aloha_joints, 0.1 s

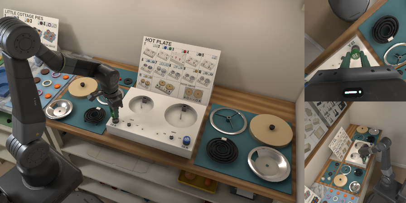R joints 3 23 106 0 51 -166, 429 -87 130, 1 0 -100, 29 96 0, 29. Torso joints 480. Base. Camera -101 -733 1019, 55 44 -71, 62 -79 -1
[0.058, 0.399, 1.842, 0.002, 0.895, -2.905, 0.27, 0.480, 0.000, 0.000, 0.000]

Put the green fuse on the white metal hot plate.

[0.055, 0.409, 1.847, 0.000, 0.879, -2.899, 0.18, 0.480, 0.000, 0.000, 0.000]
